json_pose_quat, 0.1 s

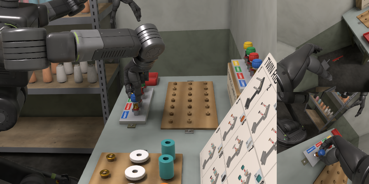R 438 -318 79, -1 3 -100, -21 98 3, 18, tips 10 30 123, 24 62 125, 6 65 126, -10 43 56, -22 42 51. L 467 251 197, 0 0 -100, -100 0 0, 96, tips 15 12 123, 21 -106 124, 4 -106 125, -13 -107 122, -28 -104 102. Base. Camera 362 -1309 508, 8 92 -39, 99 -12 -7
{"right": {"position": [0.438, -0.318, 0.079], "rotation": [0.004, 0.107, -0.994, -0.017], "gripper": 0.018, "thumb": [0.010, 0.030, 0.123], "index": [0.024, 0.062, 0.125], "middle": [0.006, 0.065, 0.126], "ring": [-0.010, 0.043, 0.056], "little": [-0.022, 0.042, 0.051]}, "left": {"position": [0.467, 0.251, 0.197], "rotation": [0.001, 0.707, -0.707, -0.001], "gripper": 0.096, "thumb": [0.015, 0.012, 0.123], "index": [0.021, -0.106, 0.124], "middle": [0.004, -0.106, 0.125], "ring": [-0.013, -0.107, 0.122], "little": [-0.028, -0.104, 0.102]}, "base": [0.000, 0.000, 0.000]}

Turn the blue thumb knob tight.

{"right": {"position": [0.439, -0.317, 0.080], "rotation": [0.002, 0.072, -0.997, -0.021], "gripper": 0.003, "thumb": [0.021, 0.055, 0.115], "index": [0.022, 0.051, 0.121], "middle": [0.005, 0.050, 0.119], "ring": [-0.011, 0.043, 0.056]}, "left": {"position": [0.468, 0.251, 0.196], "rotation": [0.002, 0.707, -0.707, -0.001]}}
